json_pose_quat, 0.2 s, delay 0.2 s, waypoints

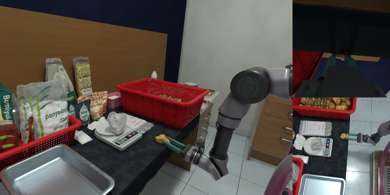R 333 623 14, 0 99 14, -100 0 0, 29. Camera -331 322 472, 79 52 -31, 56 -82 5
{"arm": {"position": [0.333, 0.623, 0.014], "rotation": [0.533, -0.463, 0.464, 0.535], "gripper": 0.029}}

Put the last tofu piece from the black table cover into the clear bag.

{"arm": {"position": [0.331, 0.627, 0.057], "rotation": [0.533, -0.464, 0.464, 0.534]}}
